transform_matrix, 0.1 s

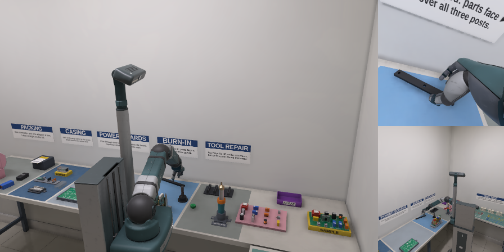R 13 773 51, -34 16 -93, 43 90 0, 30, tips 15 15 124, 15 77 125, 7 43 73. Base. Camera 456 -957 969, -19 94 -29, 98 19 -3
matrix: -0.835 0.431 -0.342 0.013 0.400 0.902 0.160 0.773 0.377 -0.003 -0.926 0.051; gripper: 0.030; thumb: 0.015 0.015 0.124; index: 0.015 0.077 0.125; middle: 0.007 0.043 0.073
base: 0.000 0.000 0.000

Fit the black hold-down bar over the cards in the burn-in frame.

matrix: -0.829 0.423 -0.366 -0.011 0.389 0.906 0.165 0.787 0.401 -0.005 -0.916 0.046; gripper: 0.021; thumb: 0.015 0.024 0.123; index: 0.016 0.068 0.124; middle: 0.007 0.043 0.072
